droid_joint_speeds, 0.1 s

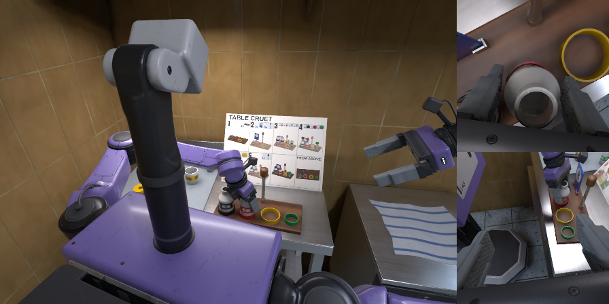R joints 126 86 86 97 112 125 -110, 378 -322 341, -7 84 -53, 98 15 11, 94. L joints 99 32 83 116 53 85 31, 464 6 64, 32 -19 -93, -52 -85 0, 65. Torso joints 681. Base. Camera -185 -207 648, 80 35 -48, 38 -92 -3

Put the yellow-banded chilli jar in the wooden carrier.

[0.00, 0.00, 0.00, 0.00, 0.00, 0.00, 0.00, 0.00, 0.14, 0.02, 0.10, -0.01, 0.15, 0.12, -0.11, 0.31, 0.000, 0.000, 0.000, 0.00]
